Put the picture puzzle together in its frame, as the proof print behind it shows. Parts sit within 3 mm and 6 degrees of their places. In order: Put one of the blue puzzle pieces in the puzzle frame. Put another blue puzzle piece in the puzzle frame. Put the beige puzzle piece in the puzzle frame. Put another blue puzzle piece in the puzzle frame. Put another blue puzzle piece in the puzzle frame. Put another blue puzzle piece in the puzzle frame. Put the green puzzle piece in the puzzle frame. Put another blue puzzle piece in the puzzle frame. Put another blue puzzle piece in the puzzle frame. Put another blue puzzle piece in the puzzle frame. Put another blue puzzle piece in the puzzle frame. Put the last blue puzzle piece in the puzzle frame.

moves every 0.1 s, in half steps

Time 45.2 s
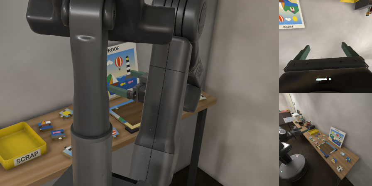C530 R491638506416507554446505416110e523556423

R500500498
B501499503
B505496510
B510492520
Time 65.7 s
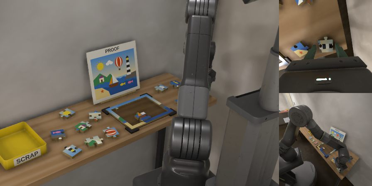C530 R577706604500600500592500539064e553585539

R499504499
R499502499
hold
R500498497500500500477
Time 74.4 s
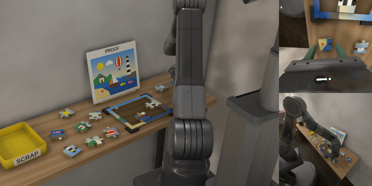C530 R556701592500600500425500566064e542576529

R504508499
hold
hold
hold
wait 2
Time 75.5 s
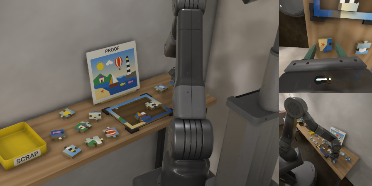C530 R556703592500600500425500566064e542577530

R499506499
R499510499
R499510499
R500508497
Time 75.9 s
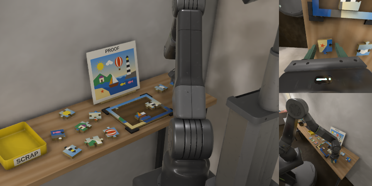C530 R556705592500600500425500566064e542578531

R500506497
hold
R499500499
R499500499501500499477
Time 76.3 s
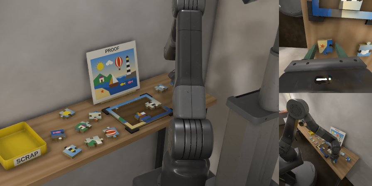C530 R556706592500600500425500566064e542578532

hold
hold
hold
hold
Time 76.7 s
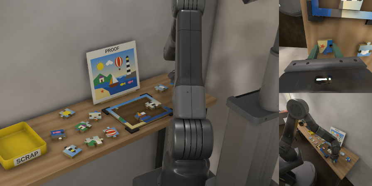C530 R556706592500600500425500566047e541578532

hold
hold
R500498497500500500493
R500498497500500500504
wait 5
R499484499
R495468494
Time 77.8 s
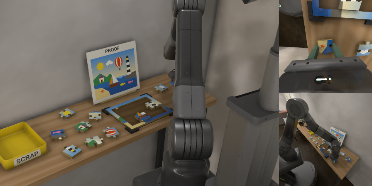C530 R556705592500600500425500566047e542578531

R476456479503502500500
R454454460506504500500
R435460448511504501500
R424470441517506501500
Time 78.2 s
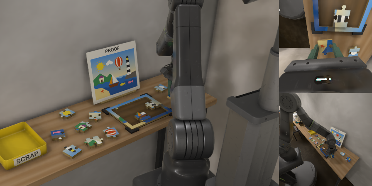C530 R545696584500600507427496568047e537569520

R420478437518506503500
R419484435517506504500
R419492433510508505500
R418496431500508506500
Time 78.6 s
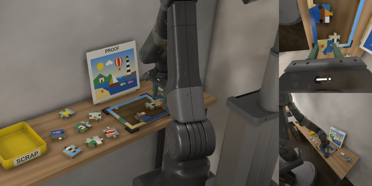C530 R527693570499599516431487571047e530562506

R419502430489506502500
R421506428480506499500
R425512430480506499500
R430518436483506499500
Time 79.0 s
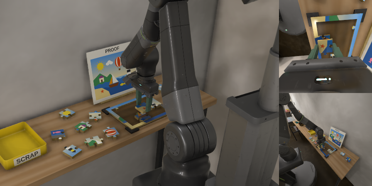C530 R510695555500600505434496575047e523561500

R444524448487504498500
R458526462493504498500
R477524477
R491520490
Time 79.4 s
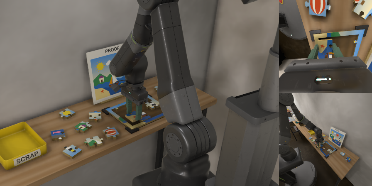C530 R503700548501600501436500577047e515563500

R497512497
hold
hold
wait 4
R503498500
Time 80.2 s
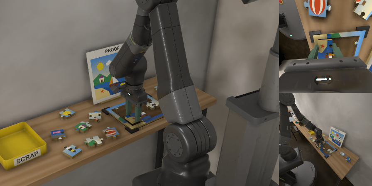C530 R502701548501600501436500577047e514564501

hold
hold
R500500500
hold
hold
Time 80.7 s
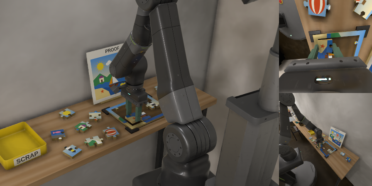C530 R503701548501600501436500577047e515564502

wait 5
R500500497
R502502496
R503504497
R501504499
R500506500
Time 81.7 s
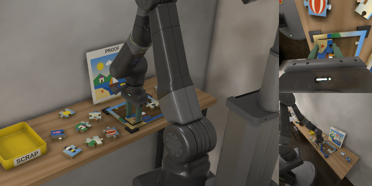C530 R503702548501600500436500577047e514564502

R500506500
R501506499
R500506497
R500508497
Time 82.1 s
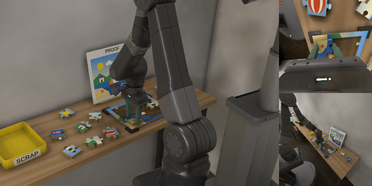C530 R503704548501600501436500577047e513565503

R501508499499498501500
R501504499
R501500499500500500500
hold
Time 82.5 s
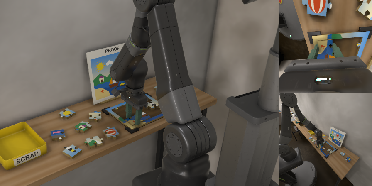C530 R503705548501600500436500576047e513565504

hold
R501498499500500500510
R501498499500500500508
hold
R499500499
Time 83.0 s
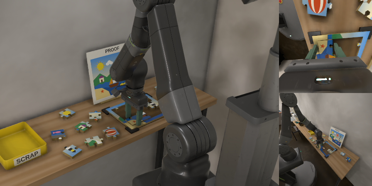C530 R503705548501600500436501577057e513565504

hold
hold
R501498499
hold
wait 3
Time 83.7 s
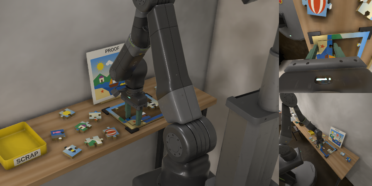C530 R503705548501600500436501576055e513565504

R500484497
R495468494501494501509
R476456476504474502500
R455454455504454502500
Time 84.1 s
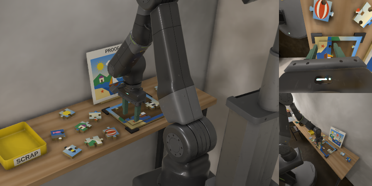C530 R500700546500600501429499571055e515562498

R436462436508438503500
R425474430512428505500
R421484426514422507500
R421490426511422506500
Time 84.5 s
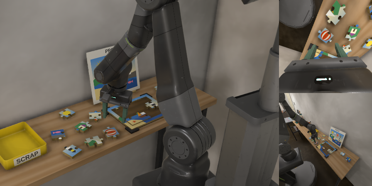C530 R483693529494599509402492519064e514558484

R421496426507422502500
R421500423503422497500
R423506422499422493500
R424510423495422488500
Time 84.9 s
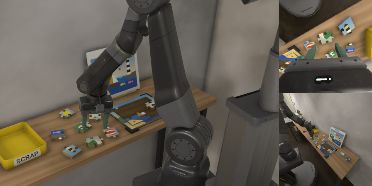C530 R466694513493600507408496461064e509558476

R428516425494426487500
R433522431492430488500
R447528443495442491500
R460530458496458496500
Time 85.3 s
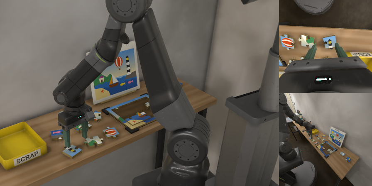C530 R452699499500600502436501423064e497562471

R476528476496476498500
R489522488497488500500
R497512497
hold
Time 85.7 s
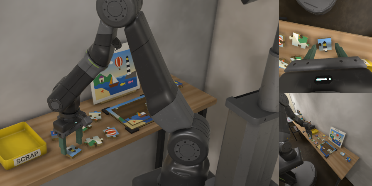C530 R450703497500600500443500418064e491565471

hold
hold
R503504500
R503508500
R503510500
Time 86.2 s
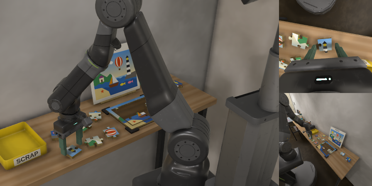C530 R450704497500600500443500418064e490566471

R503510500
R501508501
R500506500
R501504499
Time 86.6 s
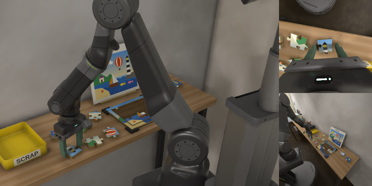C530 R450706497500600500442500418064e489567472

R503502500
R503500500
hold
R501500499501498501477
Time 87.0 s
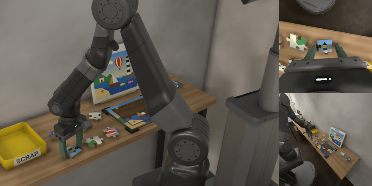C530 R450706497500600500443500418064e488567472

hold
R503498500500500500500
hold
hold
hold
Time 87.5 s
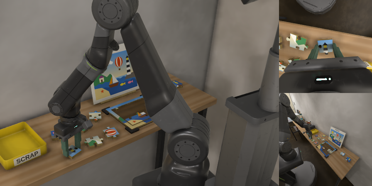C530 R450706497500600500443500418047e488567472

R501484501500502500493
R505468506500506500504
R520454525500526503500
R535448549502550506500
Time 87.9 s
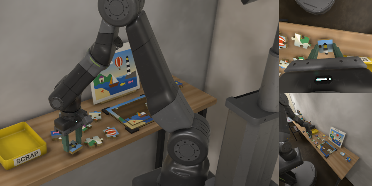C530 R451702498500600500439500420047e494564472

R548454572505572512500
R554464583507584517500
R557474589508586525500
R555478590510586526500
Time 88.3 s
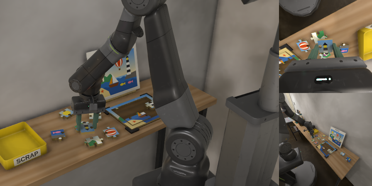C530 R462692516488599508405491472047e508558476

R557484591508588527500
R558488590508588527500
R559490592504588526500
R561492593500590524500
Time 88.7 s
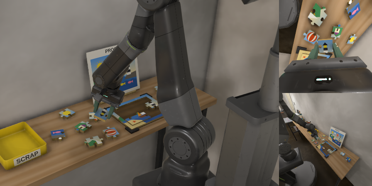C530 R475689536479595523411472535047e516557481

R564494593496590522500
R565498592493588522500
R567500591489588518500
R567504588481588512500
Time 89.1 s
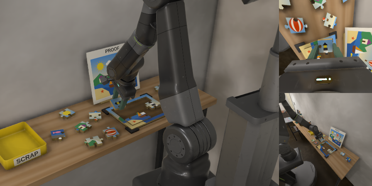C530 R488689556482593531457464583047e519558489

R566508583471588507500
R563512580467586505500
R562514576466586501500
R562516573466584498500
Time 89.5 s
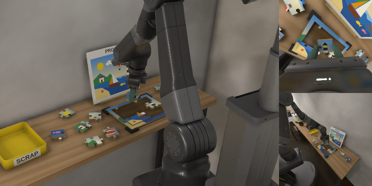C530 R502691573494599516520486597047e520564505

R555520569473578497500
R549524561480570499500
R541528549487558498500
R532532539493546498500
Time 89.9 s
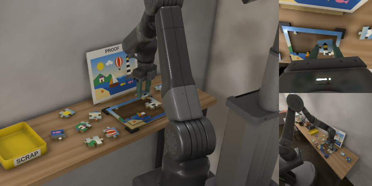C530 R512696586499600501563500578047e521573521

R518530524499528499500
R508522512501512499500
R504510502
R501502499
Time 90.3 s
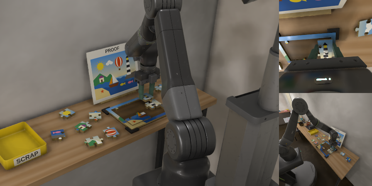C530 R516702591500600499576500565047e521577526

hold
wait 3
R499498496
hold
hold
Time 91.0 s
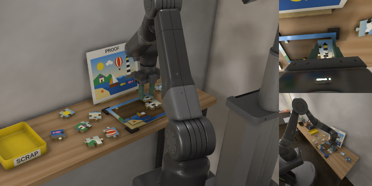C530 R516702590500600499576500565047e521577526

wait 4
R499500499
R496500498
hold
R499500499
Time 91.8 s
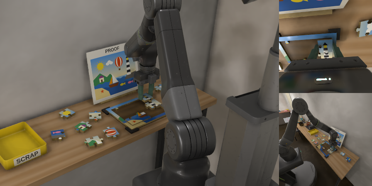C530 R515702590500600499576500565047e521577526

R500502497
R500504497
R500506497
R501508499
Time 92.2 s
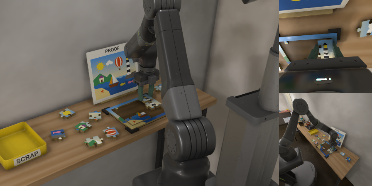C530 R515703590500600499576500565047e520577527

R501506499
R500506500499502501500
R499506499
R499506499
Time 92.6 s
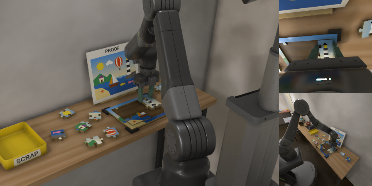C530 R515705590500600498576501565047e520579528

hold
R501500499
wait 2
R500500497500500500510
R500500497500500500508
hold
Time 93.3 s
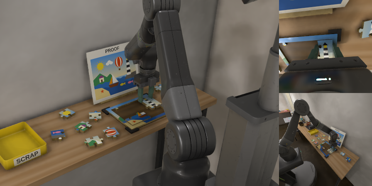C530 R515705590500600499576501565053e520579528

hold
hold
hold
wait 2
R501484499
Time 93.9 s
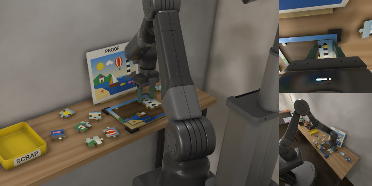C530 R515705590500600499576501565055e520579528

R503468503500500500520
R516458524503496500500
R531460550503492500500
R544472571500492500500
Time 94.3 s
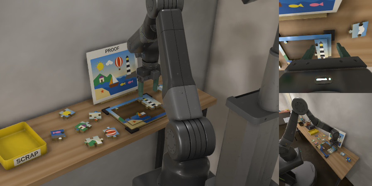C530 R518698596500600500574500567075e523577527

R550486581500490500500
R550500581500488500500
R546510574500490500500
R536518559501492499500
